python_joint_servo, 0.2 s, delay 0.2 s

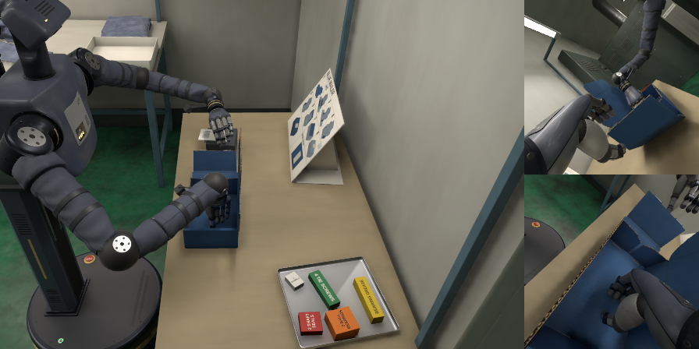R joints 55 35 -66 92 78 -74 -42, 497 -110 802, 1 -22 -98, -1 98 -22, 28, tips 15 25 124, 21 68 125, 4 69 126, -12 68 121, -27 71 109. L joints 32 55 -40 92 143 -54 -97, 512 173 919, 26 -67 -69, -1 72 -70, 55, tips 15 -12 125, 21 -81 125, 4 -82 126, -12 -82 122, -28 -84 109. Torso joints 662. Base. Camera 574 -1066 1780, 6 78 -63, 100 -4 4
right.servo_j([0.956, 0.606, -1.151, 1.611, 1.354, -1.297, -0.727])
right.gripper.move(0.028)
right.move_thumb(0.015, 0.025, 0.124)
right.move_index(0.021, 0.068, 0.125)
right.move_middle(0.004, 0.069, 0.126)
right.move_ring(-0.012, 0.068, 0.121)
right.move_little(-0.027, 0.071, 0.109)
left.servo_j([0.553, 0.967, -0.701, 1.613, 2.492, -0.942, -1.696])
left.gripper.move(0.055)
left.move_thumb(0.015, -0.012, 0.125)
left.move_index(0.021, -0.081, 0.125)
left.move_middle(0.004, -0.082, 0.126)
left.move_ring(-0.012, -0.082, 0.122)
left.move_little(-0.028, -0.084, 0.109)
torso.move(0.662)
base.move(0.000, 0.000, 0.000)

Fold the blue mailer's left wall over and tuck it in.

right.servo_j([0.944, 0.593, -1.171, 1.582, 1.331, -1.288, -0.734])
right.gripper.move(0.044)
right.move_index(0.022, 0.091, 0.127)
right.move_middle(0.003, 0.078, 0.128)
left.servo_j([0.515, 0.937, -0.682, 1.515, 2.500, -1.012, -1.773])
left.move_middle(0.004, -0.081, 0.126)
left.move_ring(-0.012, -0.081, 0.122)
left.move_little(-0.027, -0.084, 0.109)
torso.move(0.661)
